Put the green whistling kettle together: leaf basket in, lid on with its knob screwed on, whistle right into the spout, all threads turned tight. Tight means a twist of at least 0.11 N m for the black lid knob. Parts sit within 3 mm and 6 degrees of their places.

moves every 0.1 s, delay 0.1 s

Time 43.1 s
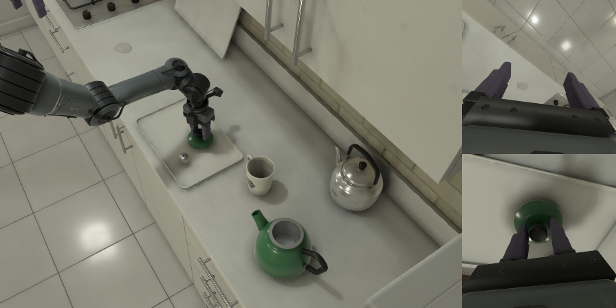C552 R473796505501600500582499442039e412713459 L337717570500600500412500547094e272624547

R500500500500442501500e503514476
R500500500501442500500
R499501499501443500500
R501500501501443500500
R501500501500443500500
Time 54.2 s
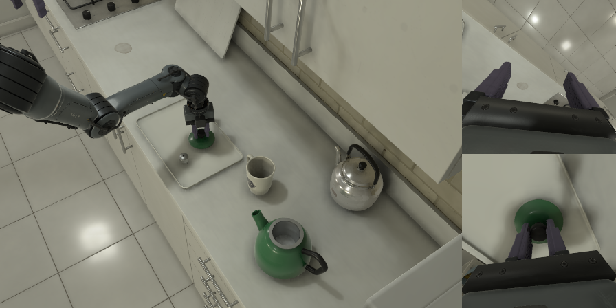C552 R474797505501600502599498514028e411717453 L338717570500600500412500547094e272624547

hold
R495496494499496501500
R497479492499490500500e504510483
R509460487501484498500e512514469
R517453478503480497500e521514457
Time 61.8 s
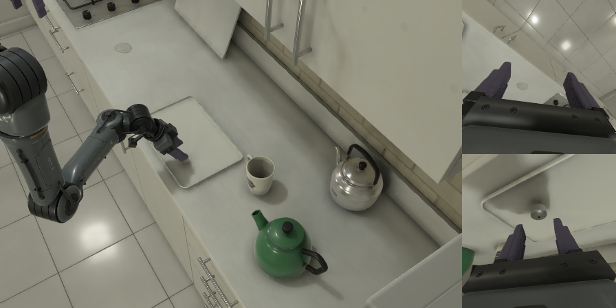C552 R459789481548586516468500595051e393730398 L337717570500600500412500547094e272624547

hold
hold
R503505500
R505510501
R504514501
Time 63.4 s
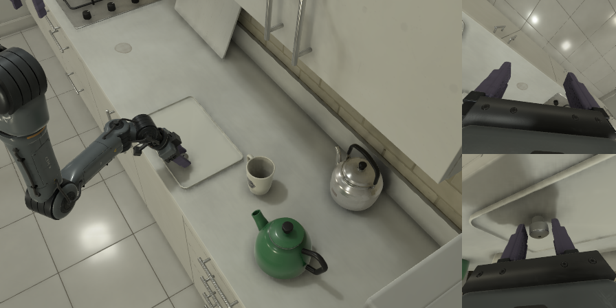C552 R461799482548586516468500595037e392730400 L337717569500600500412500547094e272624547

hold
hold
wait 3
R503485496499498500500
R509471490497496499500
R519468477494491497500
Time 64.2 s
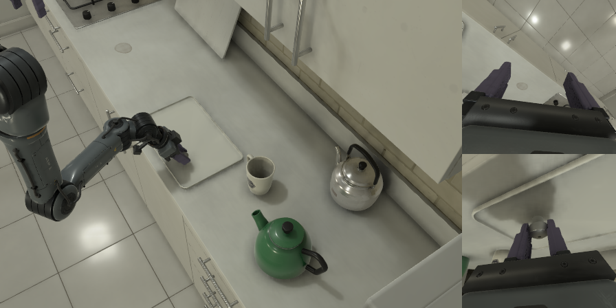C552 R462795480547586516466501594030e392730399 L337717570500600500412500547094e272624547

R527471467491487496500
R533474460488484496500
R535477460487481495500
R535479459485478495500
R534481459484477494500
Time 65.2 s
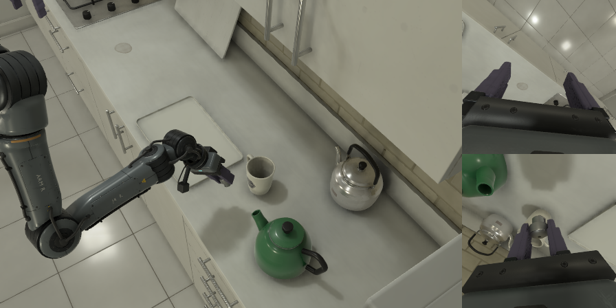C552 R498771438555583509420549535030e402723372 L337717569500600500412500547094e272624547

R535494458489486497500
R528503467492490498500
R520510478494493499500
R510508490
hold
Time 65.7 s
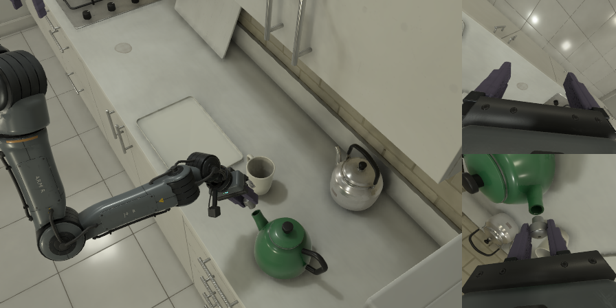C552 R513771421556583507417555509030e406721370 L337717569500600500412500547094e272624547

R500500500
hold
hold
R501502499
R502504498
R502505498500499499500
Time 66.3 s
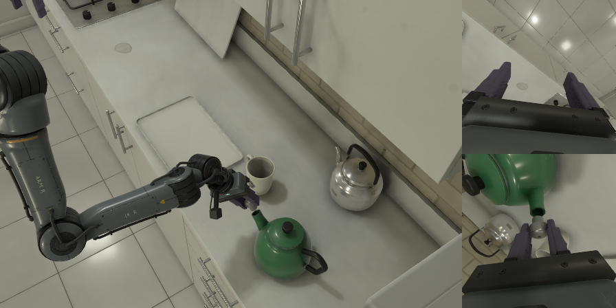C552 R514772421556582507417556509030e407721370 L337717569500600500412500547094e272624547

R502505498
R502505498
R502504498
R502504498
R503504498
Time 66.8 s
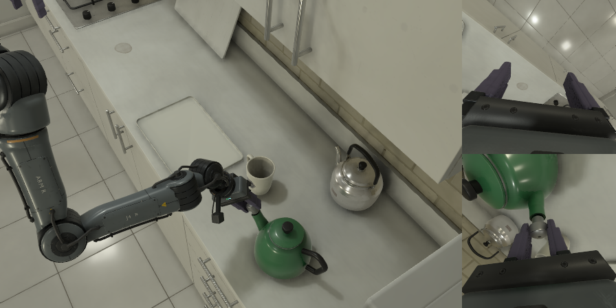C552 R515775419557582507418556508030e408720369 L337717569500600500412500547094e272624547

R503504498
R503504498
R503504498
R502504498
R502504498
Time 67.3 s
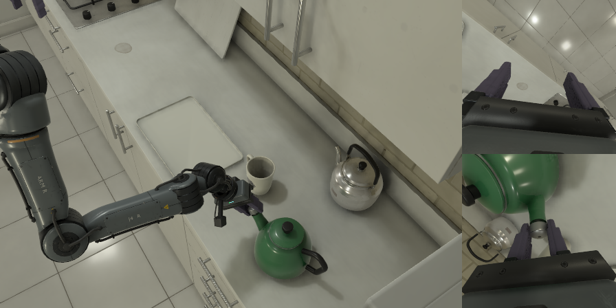C552 R517777418557582507418556508030e409720369 L337717569500600500412500547094e272624547

R502503498
R502502498
R502503498
hold
R500500500
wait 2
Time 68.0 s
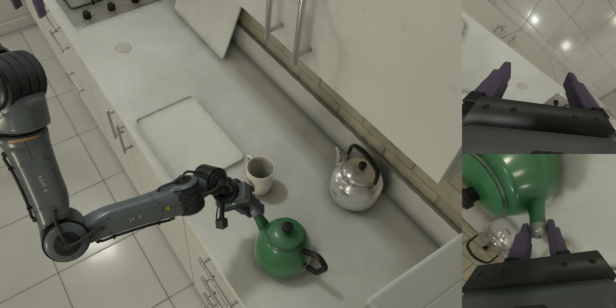C552 R517778418557582508418556508030e409720369 L337717570500600500412500547094e272624547

hold
hold
hold
R500500500500500500518
hold
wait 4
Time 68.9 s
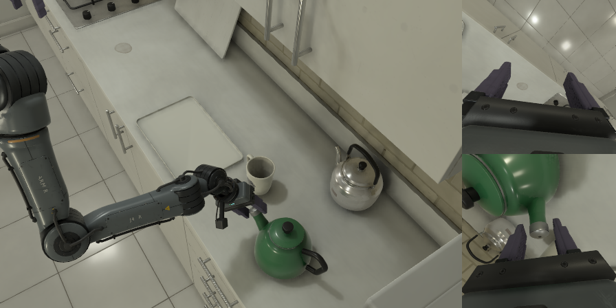C552 R517778418557582507418556508048e409720369 L337717569500600500412500547094e272624547

R497495501
R490484503
R488472505
R493461505
R500457504
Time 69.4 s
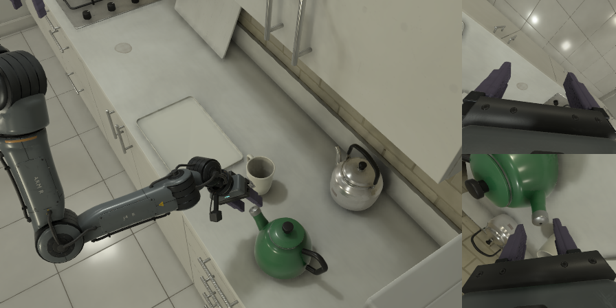C552 R514771419557582507418556508048e406720369 L337717569500600500412500547094e272624547

R503462503
R502473501
R501487500
R501497500
hold
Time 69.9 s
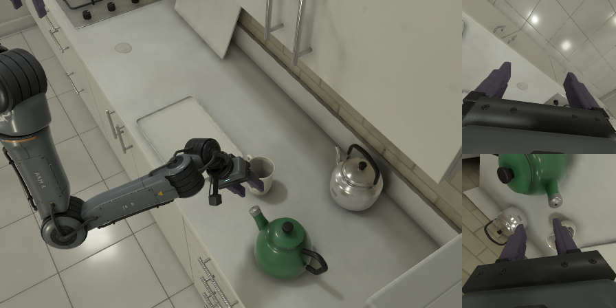C552 R514754420557582507418556508048e407725379 L337717570500600500412500547094e272624547

hold
hold
hold
hold
hold
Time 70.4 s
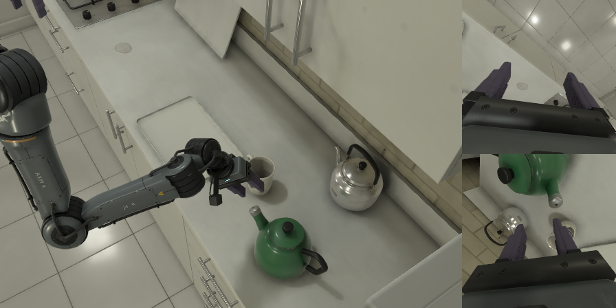C552 R514754420557582507418556508048e407725379 L337717569500600500412500547094e272624547

hold
hold
hold
hold
hold
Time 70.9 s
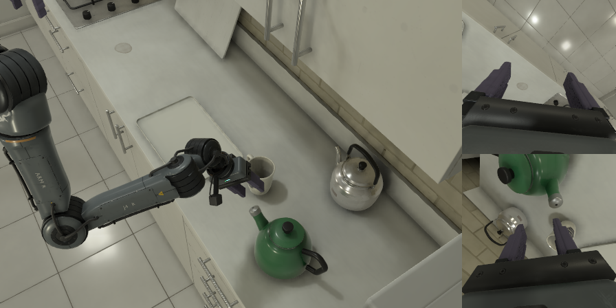C552 R514754420557582507418556508048e407725379 L337717569500600500412500547094e272624547

done
